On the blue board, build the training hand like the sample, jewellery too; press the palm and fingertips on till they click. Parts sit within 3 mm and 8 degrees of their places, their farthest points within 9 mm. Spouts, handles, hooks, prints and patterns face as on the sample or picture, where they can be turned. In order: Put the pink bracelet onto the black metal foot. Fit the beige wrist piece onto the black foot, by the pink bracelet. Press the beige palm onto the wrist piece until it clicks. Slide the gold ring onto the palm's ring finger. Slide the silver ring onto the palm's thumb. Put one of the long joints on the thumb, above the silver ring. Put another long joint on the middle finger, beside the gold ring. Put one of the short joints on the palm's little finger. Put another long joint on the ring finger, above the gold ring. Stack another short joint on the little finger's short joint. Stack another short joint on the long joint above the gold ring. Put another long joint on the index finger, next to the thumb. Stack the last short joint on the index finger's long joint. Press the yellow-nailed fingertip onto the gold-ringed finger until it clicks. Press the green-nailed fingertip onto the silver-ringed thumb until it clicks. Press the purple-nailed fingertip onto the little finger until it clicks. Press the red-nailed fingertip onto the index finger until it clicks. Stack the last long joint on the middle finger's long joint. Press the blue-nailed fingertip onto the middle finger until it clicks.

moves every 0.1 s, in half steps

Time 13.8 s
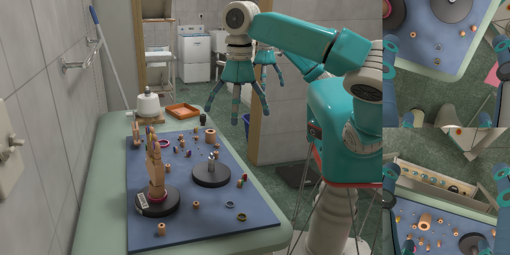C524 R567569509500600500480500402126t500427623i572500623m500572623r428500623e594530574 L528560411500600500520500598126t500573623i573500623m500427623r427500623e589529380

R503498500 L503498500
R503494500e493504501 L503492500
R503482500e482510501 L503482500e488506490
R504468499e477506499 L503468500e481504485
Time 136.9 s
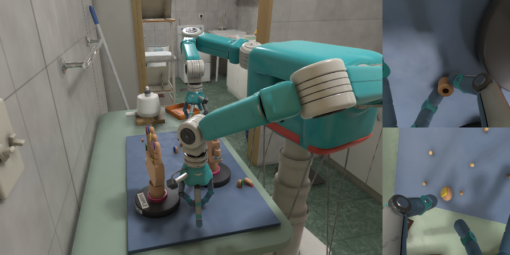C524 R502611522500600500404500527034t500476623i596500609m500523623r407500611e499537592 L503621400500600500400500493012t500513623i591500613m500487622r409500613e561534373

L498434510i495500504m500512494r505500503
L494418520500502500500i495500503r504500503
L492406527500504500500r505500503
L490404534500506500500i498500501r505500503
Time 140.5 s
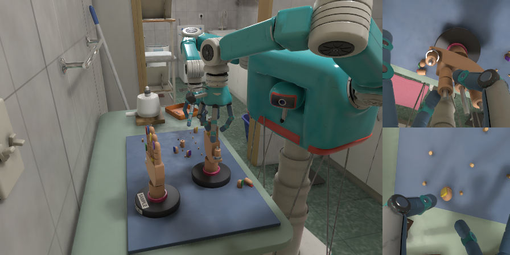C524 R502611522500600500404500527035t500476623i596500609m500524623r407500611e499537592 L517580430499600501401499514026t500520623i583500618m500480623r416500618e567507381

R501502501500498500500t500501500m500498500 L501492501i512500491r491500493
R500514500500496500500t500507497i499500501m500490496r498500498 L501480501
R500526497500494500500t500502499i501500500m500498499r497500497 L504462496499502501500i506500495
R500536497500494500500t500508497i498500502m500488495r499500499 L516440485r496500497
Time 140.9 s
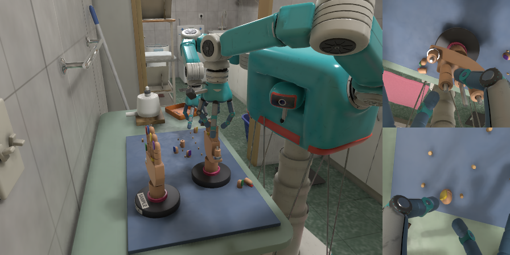C524 R502614522500600500403500525025t500480621i596500609m500518621r407500611e498539591 L517576430499600500401499515029t500521623i594500610m500479623r411500614e568506381

R501538499500496500500t500501502i500500499m500499502r497500497 L533436471500506500500
R503532500t500501502 L554466449501510499500e561482454
R501524501t500501502i502500498m500501503 L570502431501512499500r497500497
R500510500t500504500m500497501 L574526427499514499500r497500497
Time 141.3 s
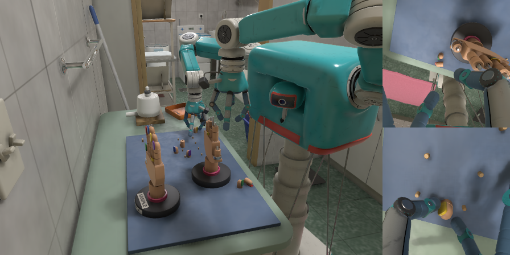C524 R502622522500600500403500523022t500482623i593500611m500517623r407500612e497543590 L528569419499600501402499521029t500521623i596500609m500479623r407500612e581502371

Rt500505500m500495500 L571538430499514499500r497500497
Rt500505500m500495500 L566540435499512499500
Rt500501500m500498499 L558536442500510497500r497500497
Rt500508495i501500499m500487493r498500498 L542526460500508497500
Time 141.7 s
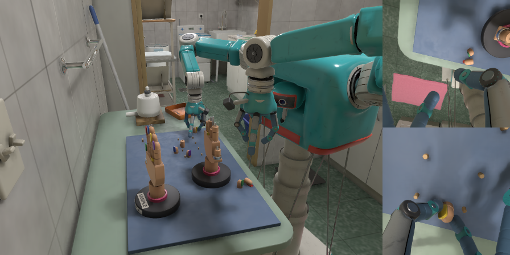C524 R502622522500600500403500523016t500486624i594500611m500515624r407500612e497543590 L542578405500600500405500530029t500521623i596500609m500479623r408500612e596508359

Rt500515490i499500501m500477485r501500500 L526514478
Rt500519488i496500503m500473481r503500502 L512504492500502500500
Ri495500504r504500503
Ri495500504r503500502
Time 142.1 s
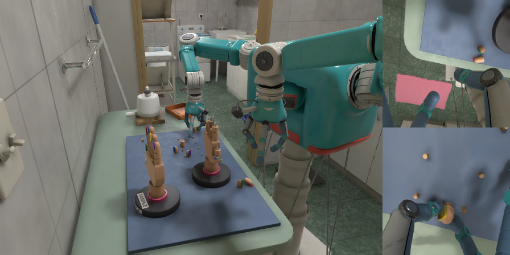C524 R502622522500600500403500523012t500487622i590500614m500513622r413500616e497543590 L545580402500600501405500532029t500521623i596500609m500479623r408500613e599510356

Ri494500504
Ri496500503
Rr499500499
Ri498500501
Ri499500500
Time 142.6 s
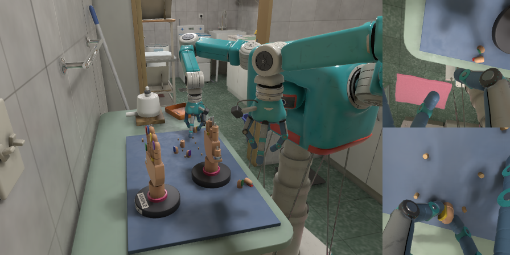C524 R502622522500600500403500523012t500487622i585500618m500513622r418500620e497543590 L545580402500600501405500532029t500521623i596500609m500479623r408500613e599510357

hold
Ri497500502
Ri495500503
hold
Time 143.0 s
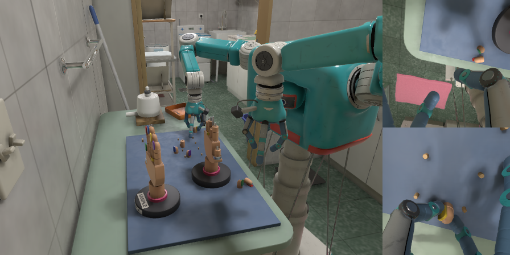C524 R502622522500600500403500523012t500487622i582500619m500513622r419500620e497543590 L545580402500600501405500532029t500521623i596500609m500479623r408500613e599510357

R501494499i498500501 Lt500503500m500497500
R500482497
R499466493500498500500i499500500
R495448480500494500500
